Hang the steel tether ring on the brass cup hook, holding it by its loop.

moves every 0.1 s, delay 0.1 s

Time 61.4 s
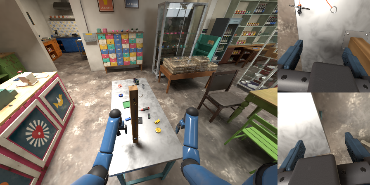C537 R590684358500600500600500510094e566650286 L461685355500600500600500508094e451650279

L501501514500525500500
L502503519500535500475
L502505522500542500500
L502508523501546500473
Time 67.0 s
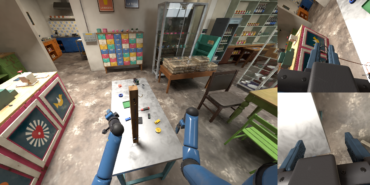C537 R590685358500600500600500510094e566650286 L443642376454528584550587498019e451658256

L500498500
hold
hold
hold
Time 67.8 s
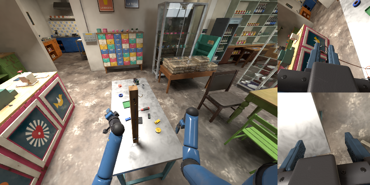C537 R590685358500600500600500510094e566650286 L443640376453526585551586502019e451658257

hold
hold
hold
hold
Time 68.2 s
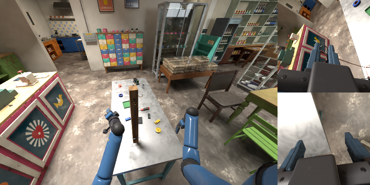C537 R590685358500600500600500510094e566650286 L443640376453526585551586502019e451658257

L499500501 B499499500
L498500502 B498498500
L498499502 B497498500
L497499502 B497498500
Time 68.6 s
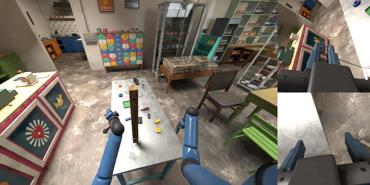C537 R590685358500600500600500510094e566650286 L443640377453526585551586502019e451658257

L496500503 B496497500
L495500504 B495496500
L495499504 B494496500
L495499505 B494495500
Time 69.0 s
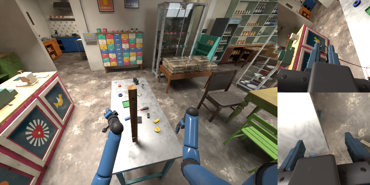C537 R590685358500600500600500510094e566650286 L441640379453526584551586502019e451658258

L495500506 B493494500
L494500506 B493494500
L493499507 B492494500
L492499508 B491493500
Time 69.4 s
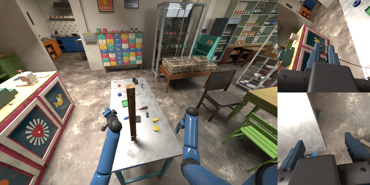C537 R590685358500600500600500510094e566650286 L438640382453526585551586502019e451657260

L492500508 B490493500
L492500508 B490492500
L491499509 B490492500
L491499509 B489491500
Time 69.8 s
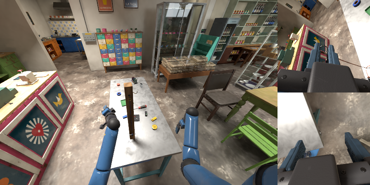C537 R590684358500600500600500510094e567650286 L434640386453526585551586502019e450656264

L490500510 B489491500
L490499510 B488491500
L490499510 B488491500
L489500511 B487490500
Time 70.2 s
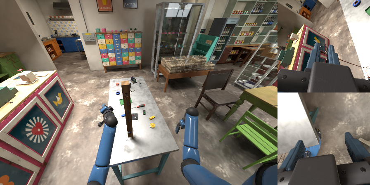C537 R590685358500600500600500510094e567650285 L430640390453526584551586502019e449655267

L489500511 B487490501
L489499511 B487490500
L489499511 B488490500
L489500512 B487490500
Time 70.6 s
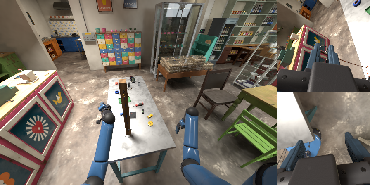C537 R590684358500600500600500510094e567650286 L425640396453526585551586502019e448653272

L489500512 B487490500
L488499511 B487490500
L488499511 B487489500
L489500511 B486489500
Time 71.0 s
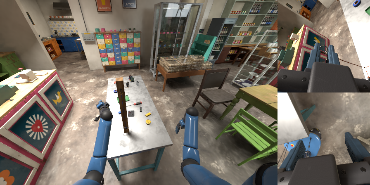C537 R590685358500600500600500510094e566650286 L420640400453526584551586502019e446652275

L490499511 B487490500
L489500511 B487490500
L489500511 B487490500
L489500511 B487491501
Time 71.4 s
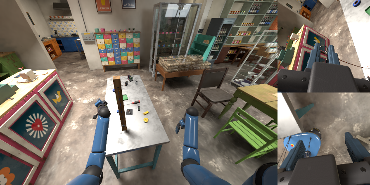C537 R590685358500600500600500510094e566650286 L415640406453525585551586502019e444650280

L489499511 B488491500
L489499510 B489491500
L491500509 B489491500
L491500510 B489491500
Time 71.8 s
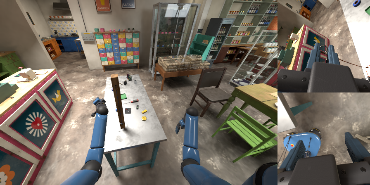C537 R590684358500600500600500510094e566650287 L410640411453526584551586502019e442647284

L491500510 B489491500
L492499509 B490492500
L492499508 B490493500
L491500507 B491493500
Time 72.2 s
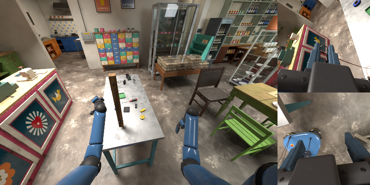C537 R590685358500600500600500510094e566650286 L406640416453526585551586502019e440644288

L492500507 B492494500
L494500507 B493494500
L494500506 B493495500
L494500505 B493495500
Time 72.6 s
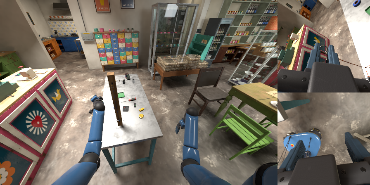C537 R590684358500600500600500510094e566650286 L403640419453526585551586502019e439641291

L495499504 B494495500
L496499504 B495496500
L497500504 B496497500
L496500503 B497497500
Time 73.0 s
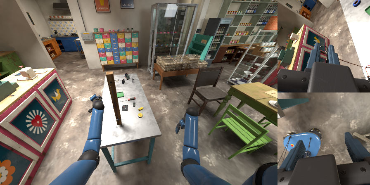C537 R590685359500600500600500510094e566650286 L401640421453526585551586502019e438640294

L497501502 B497498500
L499500502
L499499501 B499499500
hold
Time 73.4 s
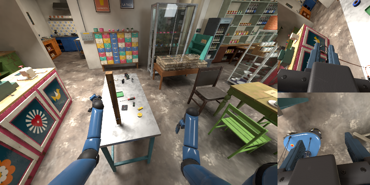C537 R590685358500600500600500510094e566650286 L400640422453526585551586502019e437639294

hold
L500492500502499498500
L499484499505498495500
L498479497509497490500
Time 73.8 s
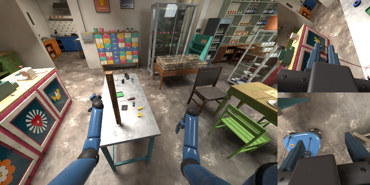C537 R590685358500600500600500510094e566650286 L400639422453525585552585504019e437639294

L496477494513496485500
L495476491515494480500
L494477490516493477500
L493478490517493476500
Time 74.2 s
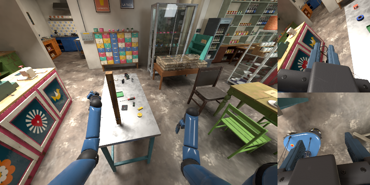C537 R590685358500600500600500510094e566650286 L398629420452520586569569522019e437640293

L493478491517493475500
L494479493516492476500
L496480495514492478500
L501480495512493482500
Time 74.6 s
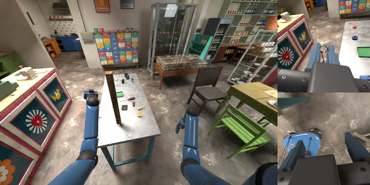C537 R590685358500600500600500510094e566650286 L395619416450517585584531544019e436640293

L505480494510494486500
L510478491508495490500
L515477487506495494500
L517477483504495498500
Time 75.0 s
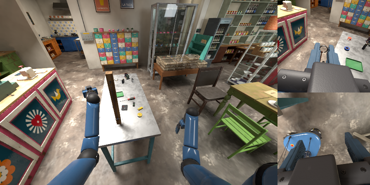C537 R590685358500600500600500510094e566650286 L398609412445516582583502555019e439639294

L518477480503496501500
L520478476502496502500
L523478472502495502500
L527477467503496502500
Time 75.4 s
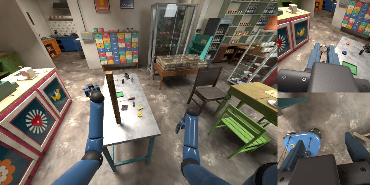C537 R590685358500600500600500510094e566650286 L407599402440512579580500561019e445641292

L531478463503497502500
L535479460502498502500
L539481460502498502500
L542482463501499502500
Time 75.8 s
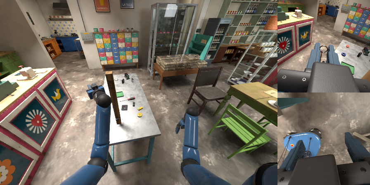C537 R590685358500600500600500510094e566650286 L419591388437508577577500563019e451644288

L543484468
L543486476499500500500
L544488484499500499500
L544491494497499498500
